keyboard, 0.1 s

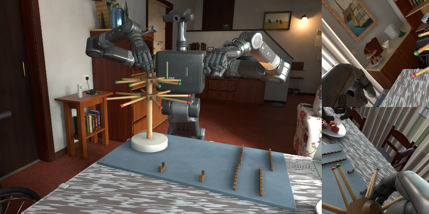R -53 90 1058, 25 97 3, 20 -2 -98, 30, tips 15 25 125, 24 70 125, 7 70 126, -10 43 56, -22 42 51. L 194 93 882, -37 91 -21, 79 42 44, 7, tips 17 -31 106, 18 -63 108, 6 -43 74, -10 -40 66, -21 -39 60. Base. Camera 476, 0 24 97, 100 -1 0

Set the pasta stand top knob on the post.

R> e1 x15 L> x1
